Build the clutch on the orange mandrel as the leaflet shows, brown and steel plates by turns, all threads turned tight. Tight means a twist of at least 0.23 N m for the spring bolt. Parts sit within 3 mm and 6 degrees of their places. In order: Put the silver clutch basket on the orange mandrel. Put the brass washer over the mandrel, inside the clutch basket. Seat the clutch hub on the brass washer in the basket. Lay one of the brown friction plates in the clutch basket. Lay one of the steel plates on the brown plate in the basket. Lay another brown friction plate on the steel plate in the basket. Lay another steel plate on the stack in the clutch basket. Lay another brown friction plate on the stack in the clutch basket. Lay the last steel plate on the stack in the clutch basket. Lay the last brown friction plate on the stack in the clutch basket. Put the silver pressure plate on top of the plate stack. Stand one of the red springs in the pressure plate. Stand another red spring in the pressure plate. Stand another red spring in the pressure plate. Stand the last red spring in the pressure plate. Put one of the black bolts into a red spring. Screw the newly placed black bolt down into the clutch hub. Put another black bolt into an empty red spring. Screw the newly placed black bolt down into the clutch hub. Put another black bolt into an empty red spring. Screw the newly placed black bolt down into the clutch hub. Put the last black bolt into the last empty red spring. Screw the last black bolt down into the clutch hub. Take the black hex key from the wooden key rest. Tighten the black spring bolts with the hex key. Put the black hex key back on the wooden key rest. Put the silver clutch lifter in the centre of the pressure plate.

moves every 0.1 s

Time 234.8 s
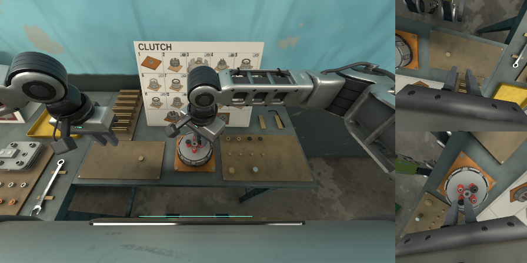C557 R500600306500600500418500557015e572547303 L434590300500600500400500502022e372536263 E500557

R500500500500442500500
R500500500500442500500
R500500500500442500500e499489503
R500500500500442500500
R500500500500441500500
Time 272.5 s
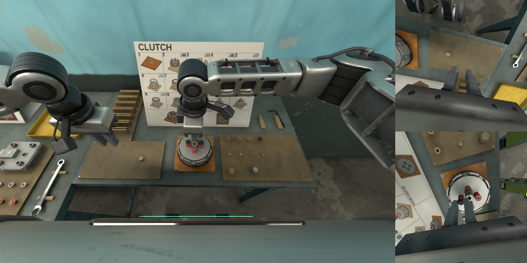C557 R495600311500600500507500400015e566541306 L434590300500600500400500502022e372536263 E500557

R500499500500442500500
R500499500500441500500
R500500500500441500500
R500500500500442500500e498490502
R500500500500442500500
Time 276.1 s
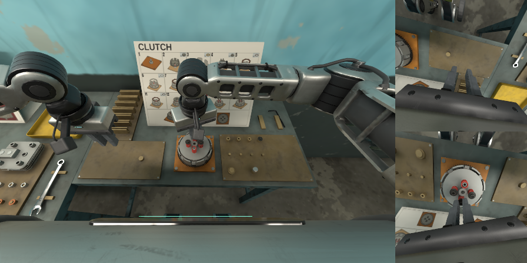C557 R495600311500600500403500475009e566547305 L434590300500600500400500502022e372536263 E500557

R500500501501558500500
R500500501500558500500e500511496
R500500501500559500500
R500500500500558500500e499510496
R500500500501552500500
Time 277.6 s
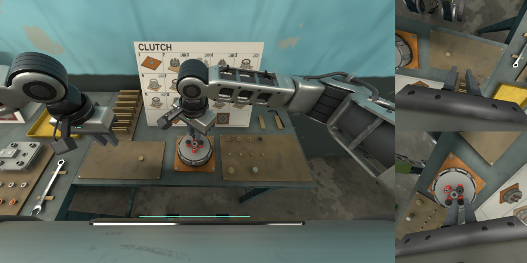C557 R495600311500600500416500555015e566552303 L434590300500600500400500502022e372536263 E500557

R500500500500441500500
R500500500499441500500
R500500500500442500500e501488504
R500500500500442500500
R500499500500442500500
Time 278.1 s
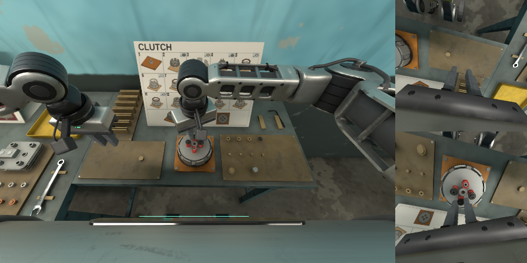C557 R495600311500600500414500449015e567545305 L434590300500600500400500502022e372536263 E500557

R500499500500442500500
R500500500500442500500e500489503
R500500500500442500500
R500500500500441500500
R500500500500441500500
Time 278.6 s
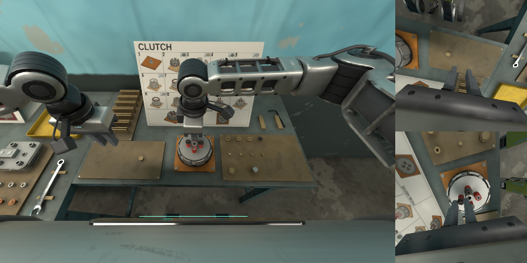C557 R495600311500600500507500400015e567540306 L434590300500600500400500502022e372536263 E500557

R500500500500442500500
R500500500500442500500e499490502
R500500500500442500500
R500500500500442500500
R500500500500441500500
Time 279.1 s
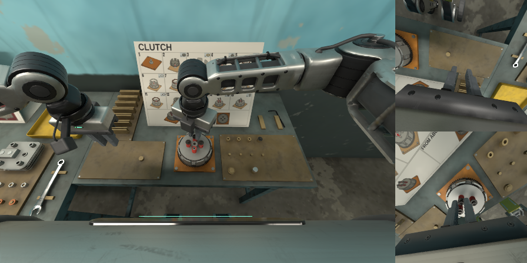C557 R495600311500600500592500462015e566536307 L434590300500600500400500502022e372536263 E500557

R500500500500441500500
R500500500500443500500
R500500500500448500500e500493501
R500500500500456500500
R500500500500474500500
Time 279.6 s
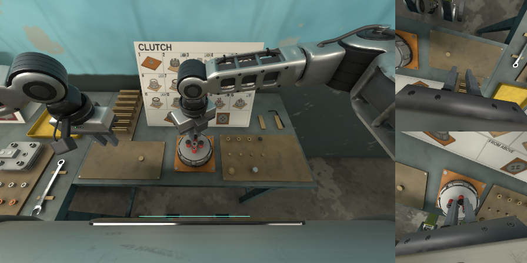C557 R495600311500600500582500558015e566534308 L434590300500600500400500502022e372536263 E500557

hold
hold
hold
R500500500500500500485
hold
hold
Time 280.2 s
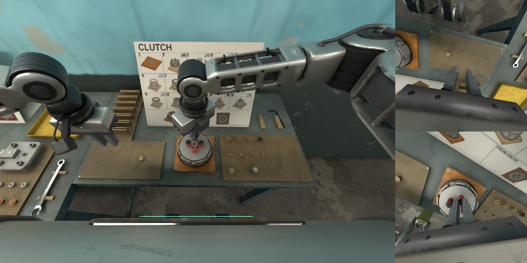C557 R495600311500600500577500564009e566533308 L434590300500600500400500502022e372536263 E500557

hold
R500500500500510500500
R500500500500528500500
R500500500500543500500e500501500
R500500500500552500500
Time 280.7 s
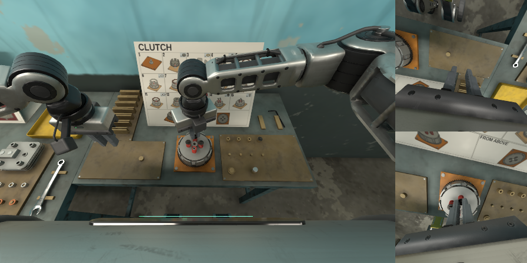C557 R495600312500600500595500531008e566534308 L434590300500600500400500502022e372536263 E500557

R500500500500557500500
R500500500500558500500
R500501500500558500500
R499501500500559500500
R499500500500559500500e500505499
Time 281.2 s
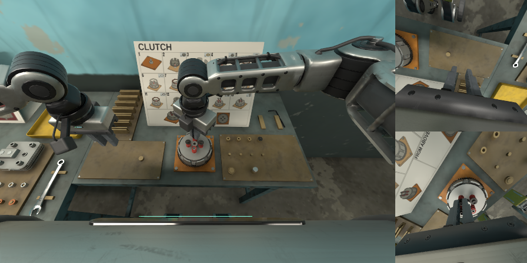C557 R495600312500600500571500429008e566538307 L434590300500600500400500502022e372536263 E500557

R499501500500558500500
R499501500500558500500
R500501500500558500500
R500501500500558500500
R499501500500559500500e501508498
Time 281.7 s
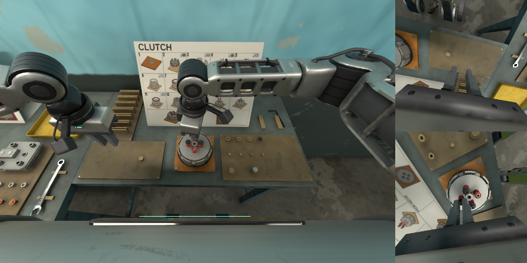C557 R495600311500600500469500405008e567542306 L434590300500600500400500502022e372536263 E500557

R499501500500559500500
R499501500500558500500
R500501500500558500500
R500501500500558500500e501509497
R500501500500558500500
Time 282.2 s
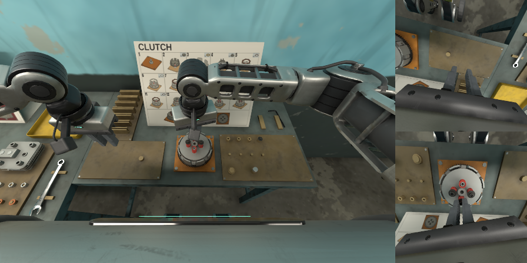C557 R495600311500600500401500486008e566547305 L434590300500600500400500502022e372536263 E500557

R500501500500559500500
R500501500501559500500
R500501500501558500500e499511496
R500501500500555500500
R500501500500549500500
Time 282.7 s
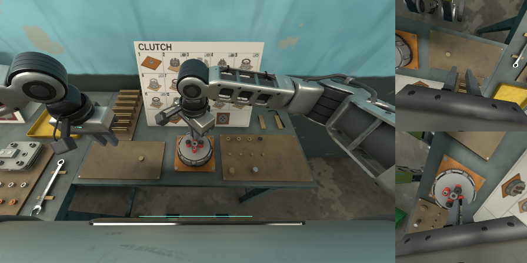C557 R495600311500600500442500582008e566554302 L434590300500600500400500502022e372536263 E500557

R500501500500535500510
R500501500500516500507
hold
R500500500500500500500
R500500500500490500500
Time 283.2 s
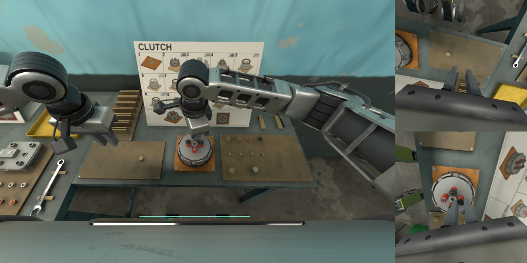C557 R495600311500600500471500596015e565556301 L434590300500600500400500502022e372536263 E500557

R500500500500472500500e502490504
R500499500500457500500
R500499500500448500500
R500500500500443500500
R500500500500442500500
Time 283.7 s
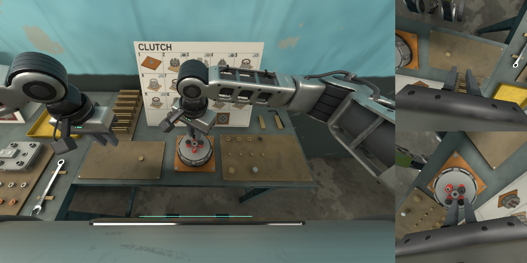C557 R495600311500600500411500545015e566551303 L434590300500600500400500502022e372536263 E500557

R500500500499442500500e501486505
R500500500499441500500
R500500500500441500500
R500500500500442500500
R500500500500442500500
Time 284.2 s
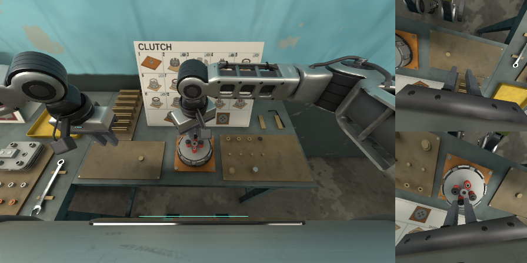C557 R495600311500600500420500440015e567545305 L434590300500600500400500502022e372536263 E500557

R500500500500442500500
R500500500500442500500e500488503
R500500500500442500500
R500500500500442500500
R500500500500441500500
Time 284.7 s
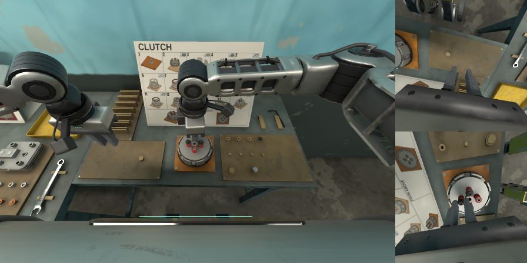C557 R495600311500600500518500402015e566540307 L434590300500600500400500502022e372536263 E500557

R500500500500441500500
R500500500500442500500
R500500500500442500500e498491502
R500500500500442500500
R500499500500442500500
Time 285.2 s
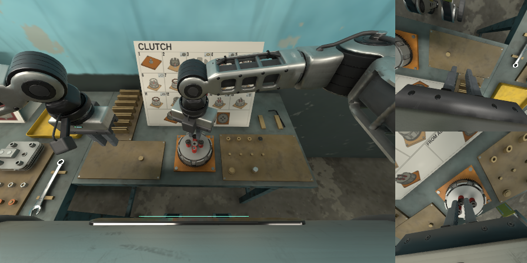C557 R495600311500600500596500472015e566535307 L434590300500600500400500502022e372536263 E500557

R500499500500441500500
R500500500500445500500
R500500500500451500500e498493501
R500500500500465500500
R500500500500484500500
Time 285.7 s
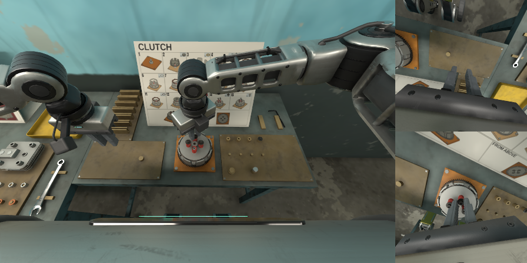C557 R495600311500600500579500561015e566533308 L434590300500600500400500502022e372536263 E500557

hold
hold
R500500501500500500485
hold
R500500500
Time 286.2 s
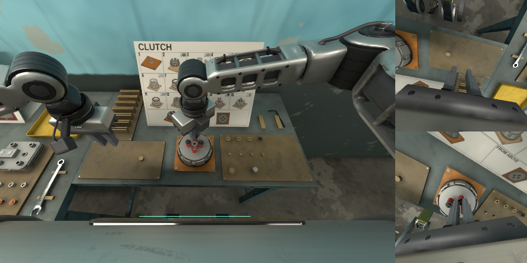C557 R495600312500600500577500564008e566533308 L434590300500600500400500502022e372536263 E500557

hold
R500500500500503500500
R500500500500519500500
R500500500500536500500
R500500500500548500500
